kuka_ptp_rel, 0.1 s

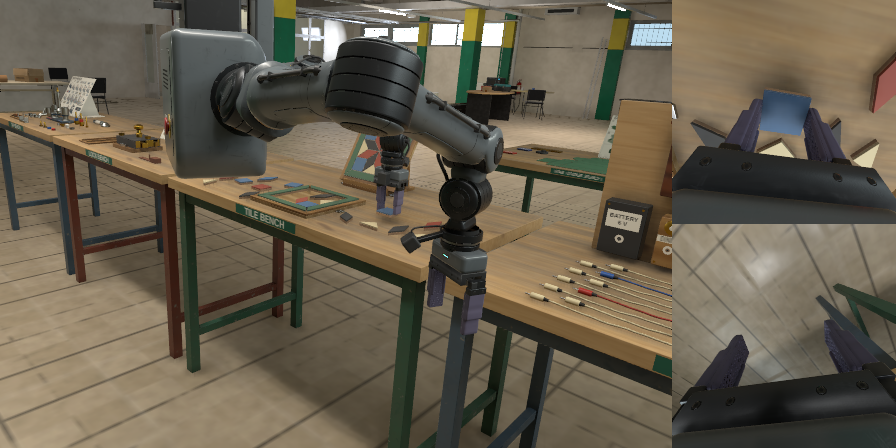R joints -24 100 8 122 -71 0 125, 332 -451 56, 0 0 -100, 0 100 0, 94. L joints 99 31 -116 84 -70 10 -12, 553 221 44, 1 0 -100, 42 -91 0, 52. Torso joints 404. Base. Camera -165 -1126 460, 36 88 -30, 93 -36 5

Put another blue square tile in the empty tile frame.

L: PTP_REL {A1 0.72, A2 3.21, A3 -0.30, A4 2.06, A5 -0.28, A6 -0.47, A7 -1.33}
L: GRIP(42.7)
